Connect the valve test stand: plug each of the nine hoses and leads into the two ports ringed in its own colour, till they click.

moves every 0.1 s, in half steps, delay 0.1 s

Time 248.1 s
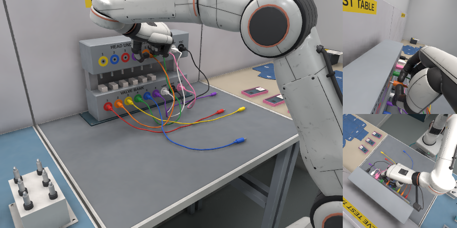C527 R481563482496586550581473553000t524552655i527579657m509564590r486561580l469559573e543517366

R497496505i502480487r500501499
R497498505l500500499
R499498506t506520490
R501498504
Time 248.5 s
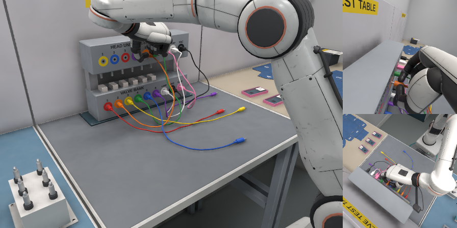C527 R480563483496586550581473553000t522552655i526579657m509564589r486561580l469559572e542517367

hold
hold
R503498500t503510495i502490494
Rt500500499i500500501
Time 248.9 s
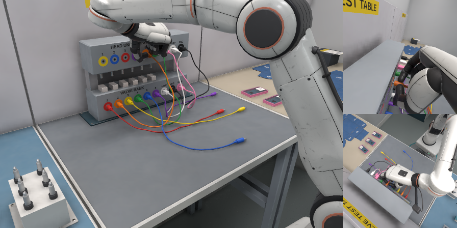C527 R480563483496586550580473553000t522552655i526578657m509564589r486561580l468559572e541518367

R502498499t500499500i500501500
Rt500498500i500502500
R505500496t500498500i500502499
R508500494503498500500t500497500i499503500
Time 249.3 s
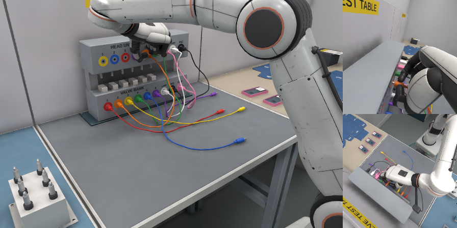C527 R479563483496586550581473553000t522551655i526580657m509564589r486561580l468559572e541518367

R513498487507494505500t500497500i499503500
R518500480509490508500t502505500i500497500m499498516r500496514l502496513
R521502478509488508500t502507500i501494500
R516504482507490505500l501498509
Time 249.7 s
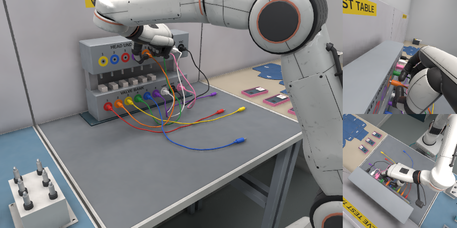C527 R481563481491584554579473555002t523549655i525582657m509562593r486559583l469557575e547514363

R510502490t501504500i501494499
R505498496501500502500t500503500
R500496500t500503500i500499499
R497494503500500500500t501503498i501495498
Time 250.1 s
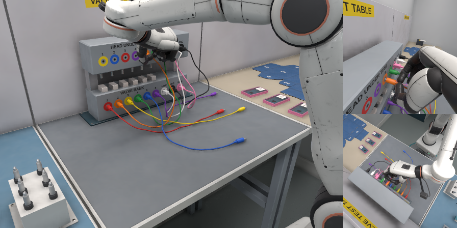C527 R483564479487581556577473557000t524555655i527576657m509561605r486557593l470555584e552511359

R495496507t501503498m500500499r500500498l500501498
R494498508t501503498m500500497r500500497
R489498512t501504498i500494498m500500497r500500497l501501497
R487498513t501505497m500500497r500500497
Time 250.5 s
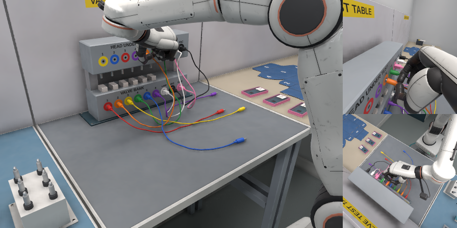C527 R482563479487582556578473557000t524555655i527576657m509561603r486557592l469556583e551511360

R489496515t501506497i501493497m500500497r500501498l501500498
R490496513
hold
Rt502507497i502492496m500500499r500500498l500500499
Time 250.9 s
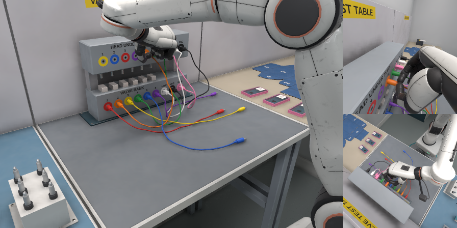C527 R482563481487582556578473557000t523556654i526576657m509562600r486558589l470556580e550512361

Rt502508496i502491495m500500498l500500498
hold
Rt501507497i501492496
R497498503t500502499i500497499m500500501l500500501
R503498497t500499500i500501500r500500501
R506500495t500498500
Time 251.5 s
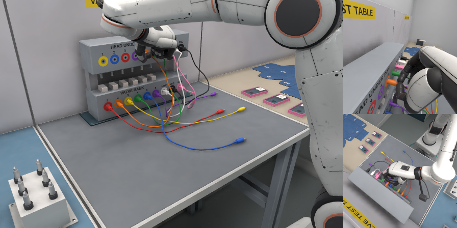C527 R482563481487581557578473557000t523556655i526576657m509562598r486558587l469556579e550511360

R508498494t500497500i500502500
R510490490t500497500i500503500
R513480484t500494500i499507500m500500502r500500501l501500501
R519468479t501490500i499511500m500500503r500500503l500500502
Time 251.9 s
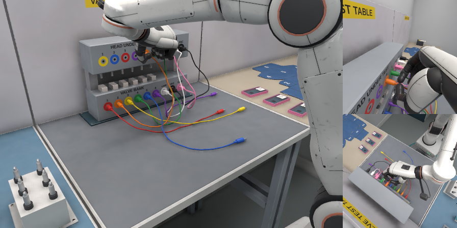C527 R482562479487581556577473557000t523553655i526578657m509562599r486558588l469556580e551511359

R524460472t500486502i498514500m500500503l500500502
R534452459t500491501m500500503r500500503l500500502
R547448453498498501500t500496499m500500503r500500503l501500502
R576456473488488505500m500500503
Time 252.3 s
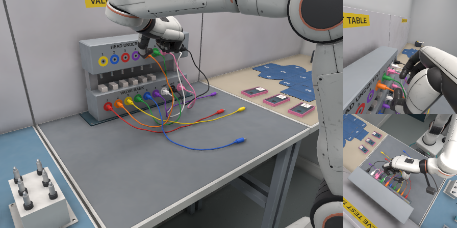C527 R487554473486581557577473558017t524540656i524593657m509562602r486558591l469556582e558508354

R604472500477478506500i500500499l501499502
R617494528472472507500
R615512545472470507500
R612528558475472505500
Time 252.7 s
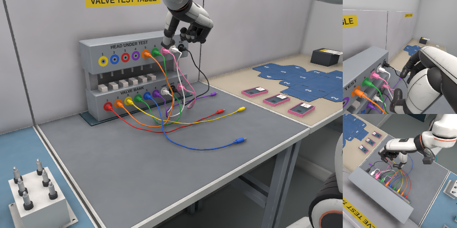C527 R506549471476587542568485571018t524539654i524594656m509562605r486557593l470555584e575504343

R606536563481474502500
R599548566487474503500
R594556570490476503500
R585566572493476504500
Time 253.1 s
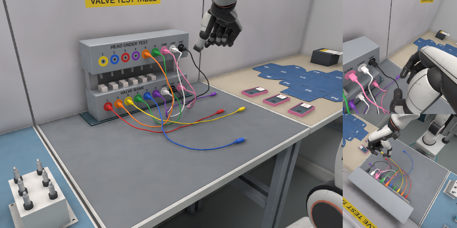C527 R528557484466592521551500586018t524539654i524594656m509562605r486557593l470555585e577503344

R581572573497476503500
R575578575501478504500
R568582573505478506500
R561588571508478506500
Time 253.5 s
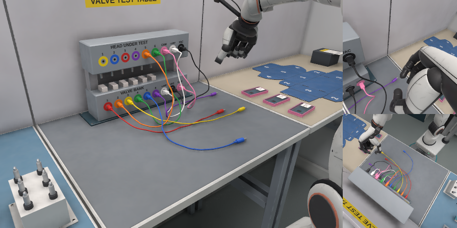C527 R544572499460591509533505594018t524539654i524594656m509562605r486557593l470555585e577506358

R556590571508480506500
R546596568508480509500
R535598564508482509500
R522582549506486508500
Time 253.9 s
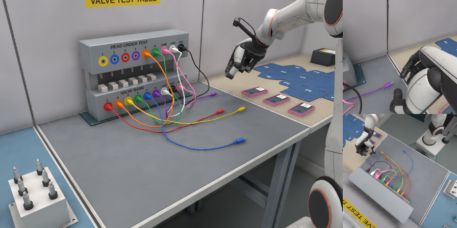C527 R555592514454589504515503599018t524539654i524594656m509562605r486557593l470555585e581512377

R507560531505490506500
R499534514
R498514504503500500500
R499502498
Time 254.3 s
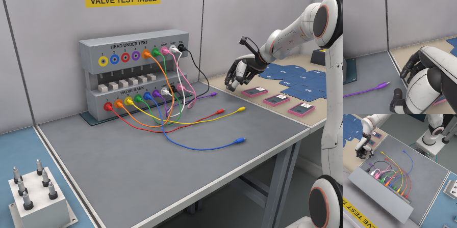C527 R558605522450586502506501600018t524539654i524594656m509562605r486557594l470555585e584519389

hold
hold
hold
hold
hold
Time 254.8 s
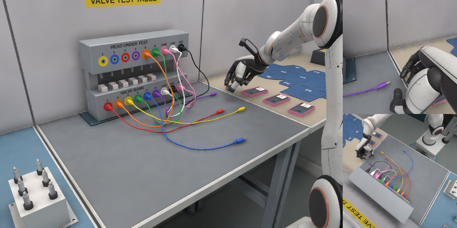C527 R557606522450587503506500600018t524539654i524594656m509562605r486557593l470555585e584519389

R497498497
hold
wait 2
R480504501500488500500t500501500i500499500
R459512503500476500500t500504499i500497499m500500499r500500499l500500499
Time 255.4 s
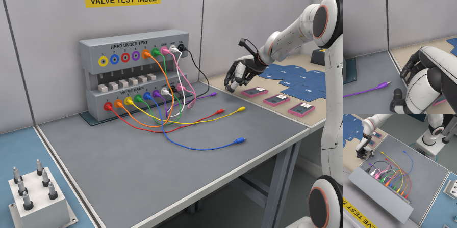C527 R557606522450587503506500600018t524539654i524594656m509562605r486557593l470555585e584519389

R444522505500468500500t500502500i500498500m499500500r500499500l500501500
R443524503501468502500i500498500l500501500
R460530502501478502500t501506499i501493498m500500497r500500497l500500498
R483532498501490502500t500503501i500496501m500500501r500500501l500499500
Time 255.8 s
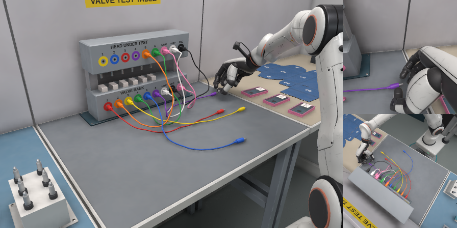C527 R546610522451587492485500599014t524542654i524592656m508561605r486557593l470556584e583525397

R497524497t500502501i500496501r500500501
R500514497t500501501i500497501
R502506499500500500500t500502500i501495500m500501501
Rt500503500i501495500
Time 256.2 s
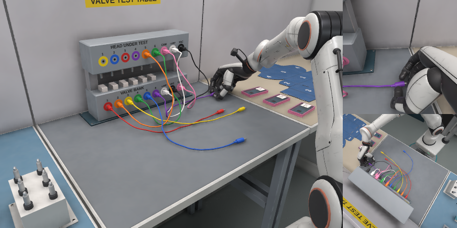C527 R544615522451587490480499598008t524545654i525588657m509561605r486557594l469555584e583528399

Rt499504500i500495500
Rt499504500i500495500
Rt499504500i500495500
Rt499504500i500495500
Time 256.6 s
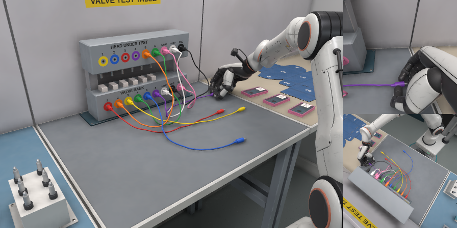C527 R544615522451587490480500598004t525547655i526582657m509562606r486557594l469555584e583528399

Rt499503499i500497499m500500499
Rt500508496i501493495m500500496r500501497l501501497
Rt501513494i503488493m500499495r500500496l501501496
Rt500513494m500500495r500500496
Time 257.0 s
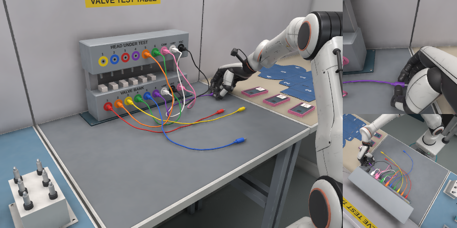C527 R544616522451587490480500598000t526549654i526579656m509562604r486557593l470555584e583528399

Rt500514495i502489495m500500495r500500496l501501496
Rt500515494i501489495m500500496r500500496
R499502498t500513495i501490496m500500496r500501496l501501497
R499498498t500512495i501491496m500500496r500501496l500501497
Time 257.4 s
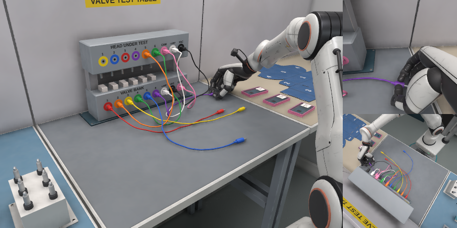C527 R544616522451587490480500598000t526549654i527577655m509561597r486557587l470557578e583528399

R499490498t500511495i501492496m500500496r499501496l500501497
R499482498m500500496r499501496l500501497
R500472497t500508497i501495498m500501497l500501497
R500462497t500504498i501498499m500501497r500502497l500501498
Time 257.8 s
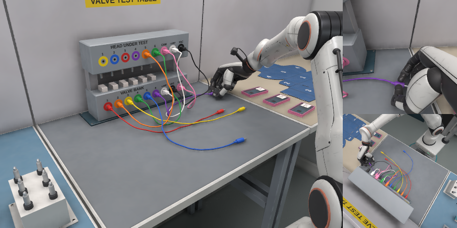C527 R544614523451587490480500598000t525550654i526577656m509561592r486558582l470558574e583528399

R504458486500496500500m500502498
R516464456500482500500i500497499r500502499
R527476423500470500500
R537492397498464501500t500505498i500496498
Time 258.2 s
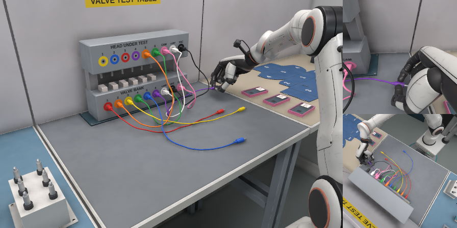C527 R545606518452587488474500597000t525550654i526579656m509564589r486560580l469559572e584525396

R543504382497460500500t500505498i501495498r499501500
R545510375497458500500t500506497i501495497
R543510373496458501500t500507497i501494497
R543510373496456501500t501508497i502493497r500501499
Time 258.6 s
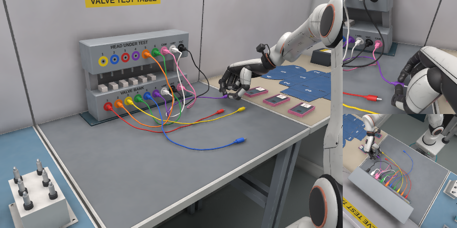C527 R554606494457587476449499586000t525550654i526578656m509564589r486561580l469559572e588518386

R543510379496456501500i502493496
R543514382494456499500t501509496i502491496
R536520395494460499500t500506498i500494498
R522528430494470499500t500501500i500499500
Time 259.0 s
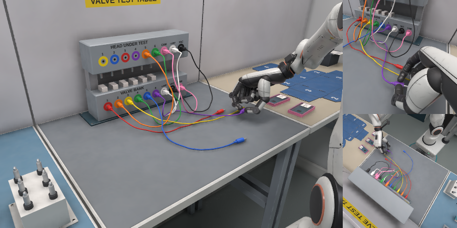C527 R564609467467587465425499567000t525550654i527578657m509564589r486561579l469559572e591514379

R512528461494480499500t500499500i500501500
R506520485496488501500t500498499i500502499
R503510495t500497499i500503499
Rt500497500i500503500
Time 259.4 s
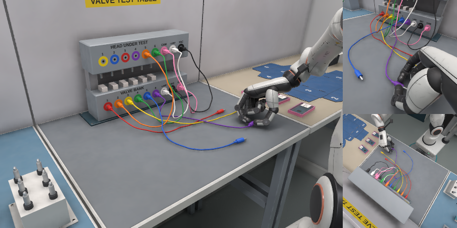C527 R568614456472587459416499555002t525549654i527580657m509564589r486561579l469559572e592515379

R499500498499500498500t500494500i499509500m500499505r500498503l501498503
Ri498507500m500499508r500498505l500498505
Rt499498500m500499508r500496506l501496506
Rt499501501m500500509r500498508l501498507
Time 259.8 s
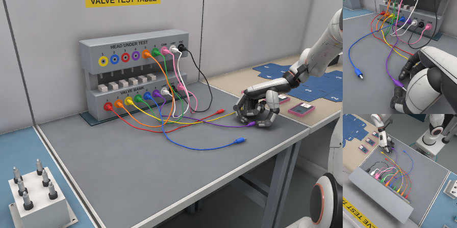C527 R568615456473587458416500554011t525543654i526588657m509563594r486559582l469557575e592515380

Rm500500508r500500506
Rt500502500m500499505r500500506l500501504
Rm500500503r500500503l501500503
Rr500500503
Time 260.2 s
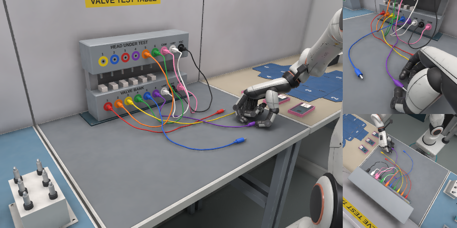C527 R568615456473587458416500554010t524544655i525589657m509562604r486558591l469556582e592515380

Rr500500501
hold
hold
R500494497
R500486497
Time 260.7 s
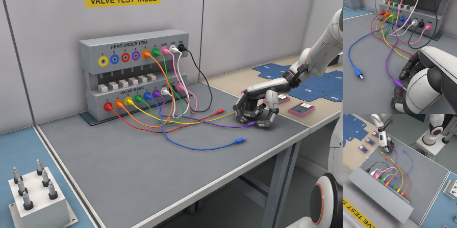C527 R568615456473587458416500554009t525545654i525589657m509562605r486557593l470555584e592515380

R500474497
R500464500
R500454500500514497500
R499448498500534490500
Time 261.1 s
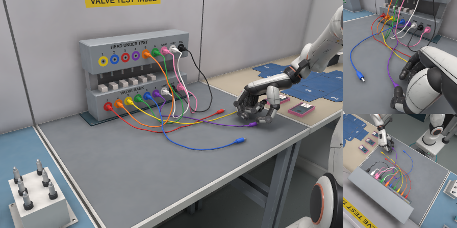C527 R568610456473587458416500554009t525545654i525589657m509562605r486557593l470555584e591514378

R496448495497550484500
R493456495496562480500
R493466495496566480500
R493470495493564482500
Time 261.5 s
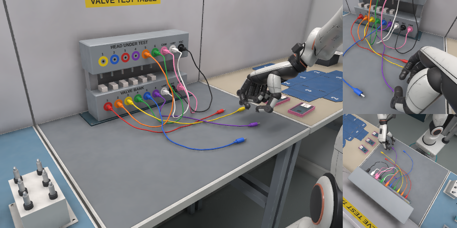C527 R567600456469589466440510580009t525545654i525589657m509562605r486557593l470555584e586506361

R493476495492562484500
R493482495494560487500
R493486495494558489500
R495488494494556492500
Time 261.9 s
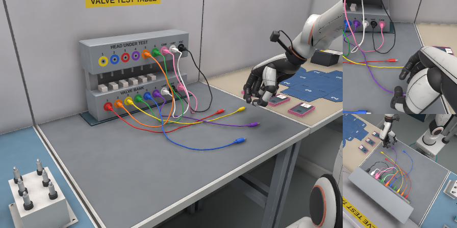C527 R566595456465590476485520597009t525545654i525589657m509562605r486557593l470555584e581503342

R495490494495552494500
R494492492496552495500
R492494494495550497500
R492494494496550498500
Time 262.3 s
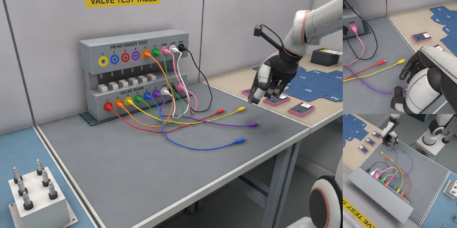C527 R564593455460591487527525593009t525545654i525589657m509562605r486557593l470555584e579504330

R494498492497552497500
R492498491499554498500
R492500491500554500500
R492502491502554499500
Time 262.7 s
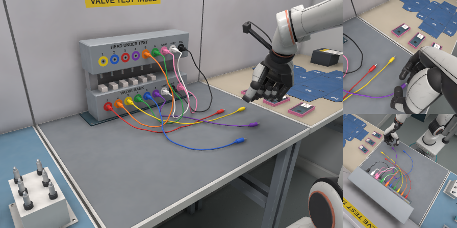C527 R563592454458591502562526574009t525545654i525589657m509562605r486557593l470555584e581504324

R491504489500556497500
R491506489503560497500
R491508489506564495500
R488510489506566492500
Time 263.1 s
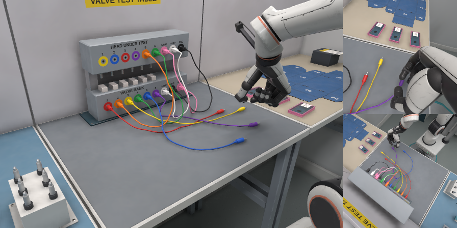C527 R561592453464591522588525541009t525545654i525589657m509562605r486557593l470555584e584504324

R487514490505568491500
R487516490505568491500
R488518489505568488500
R490520490503568485500
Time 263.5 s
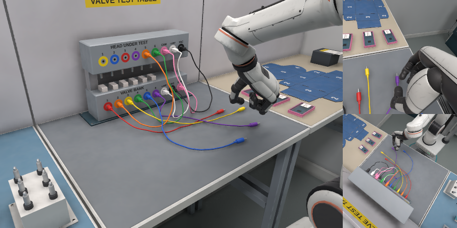C527 R560595452486590541598518493009t525545654i525589657m509562605r486557593l470555584e581503335

R489524493502568483500
R491526495502568483500
R492530496499566483500
R496532498496562485500
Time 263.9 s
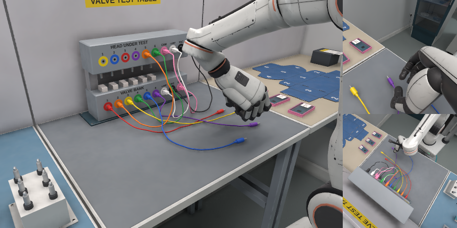C527 R559599450520588543583508445009t525545654i525589657m509562605r486557593l470555584e569506355

R500532500495550491500
R504524502496534495500
R506514501499516498500
R504506499500504500500
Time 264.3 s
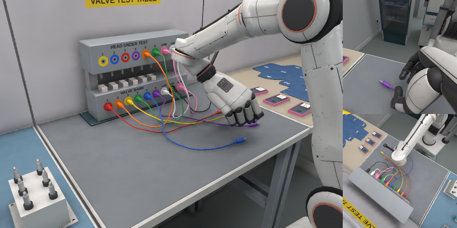C527 R560605449541587529558500418009t525545654i525589657m509562605r486557593l470555584e560513373

hold
hold
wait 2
R503500500
hold
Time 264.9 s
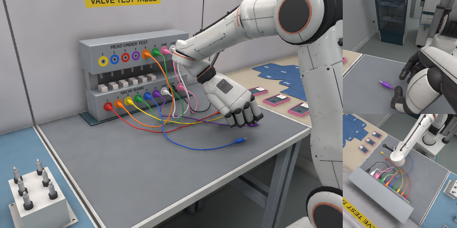C527 R560606449541587528556500417009t525545654i525589657m509562605r486557593l470555584e559513374

hold
hold
R515506506500510500500
R530516514500520500500
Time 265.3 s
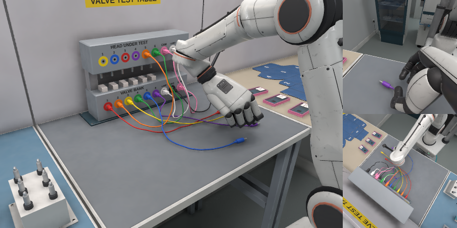C527 R561606450542587528555500417009t525545654i525589657m509562605r486557593l470555584e559513374

R541526521500526500500
R539530519500526500500t500502500i501497500
R527532511500516500500t500504500i501495500
R511530504t500504500
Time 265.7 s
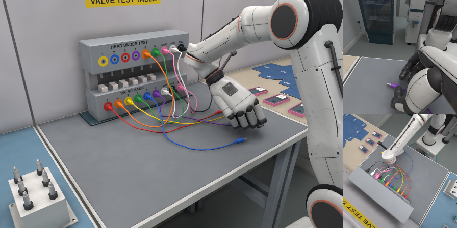C527 R569612454546587519539499408008t525546654i525587657m509562605r486557593l470555584e560518382

R503520500501500502500t500503500i500495500
R500512497t500503500i500495500
Ri501495500
Rt500499500i500499500
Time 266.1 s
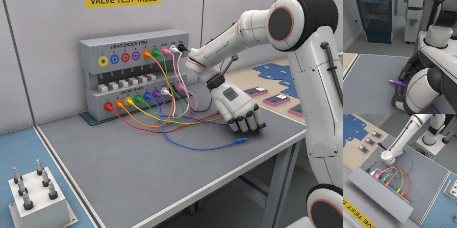C527 R569616454546587519538500408001t525550654i526582657m509562605r486557593l470555584e560519385

R503504497t500503498i501496498m500500499r500500499l500501499
Rt500509496i501491495m500499495r500500496l500500497
Rt501513494i502488493r500500496l501500496
R502498499t501511496i502491495m500500495r500500496l501501496
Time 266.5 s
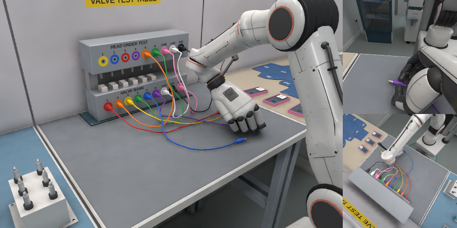C527 R569616454546587519538500408000t525550653i526579656m509562602r486557591l470555582e560519384

R500492497i502491496m500500495r500500496l501501496
R502482496t500508497i501493497r500500496l501501497
R502474499t500504499i500496499m500500496r500501496l500501497
R502466499t500503499i500497499m500500496r500501496l500501497
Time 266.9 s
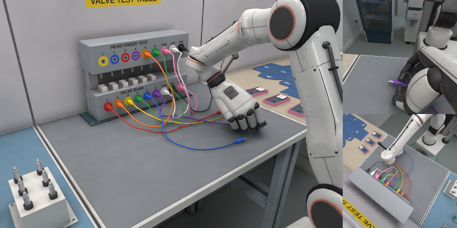C527 R569614454546587519538500408000t525551654i526579656m509561596r486557586l470557577e560519384

R499458496499498498500m500500496r499501496l500501497
R486448480499480496500m500501496r499501497l500501497
R468440461498462494500t501504498i501496498r499501497
R444436442499448493500t501505498i501495497m500502498r500502498l500501498
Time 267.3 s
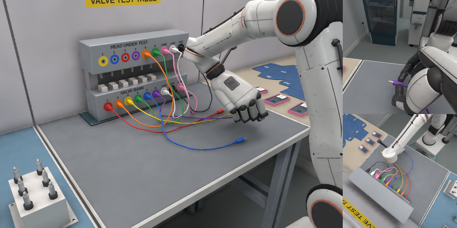C527 R567604451545586523548499412000t524551654i526580657m509562591r486559581l469558574e561516379

R427436433498442491500t501506498i501494497
R414440434498440488500t501507497r500502499
R409444443500440490500t501508497i501493497
R402446454500438490500i501493496
